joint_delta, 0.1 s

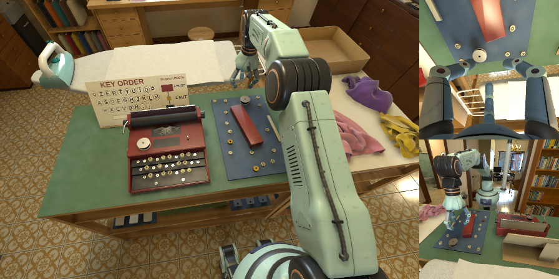R joints 3 56 38 0 74 -55, 687 -36 967, 6 0 -100, 62 78 3, 58, tips 0 -37 147, 32 19 147, -32 19 147. Torso joints 277. Base. Head -8 56. Camera 43 200 1515, 55 -8 -83, -14 -99 0

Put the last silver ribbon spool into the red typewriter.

R521573426500491524501t500499500i500500500m500500500 B500500500 E500499
